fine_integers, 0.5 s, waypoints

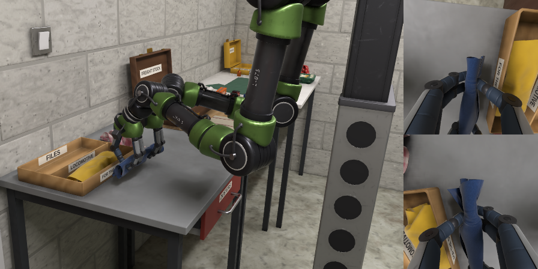R 513 -48 864, 3 0 -100, -100 2 -3, 12, tips 0 -17 146, 12 12 148, -12 10 148. L 513 85 874, 4 0 -100, 100 -1 4, 8, tips 0 14 145, 12 -11 147, -12 -13 146. Base. Camera -104 1102 1381, 33 -88 -33, -93 -37 5
51332,-4783,86367,-21841,22251,-346,1172,0,-1747,14637,1152,1245,14783,-1152,1026,14794,51340,8493,87384,22172,21889,417,847,0,1393,14463,1152,-1070,14652,-1151,-1258,14582,0,0,0

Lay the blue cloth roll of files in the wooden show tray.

51327,-4759,86400,-21841,22241,-327,0,0,-51,13986,1152,-73,14254,-1152,-312,14184,51342,8493,87383,22169,21900,440,0,0,959,14313,1151,-666,14506,-1151,-865,14473,185,801,1
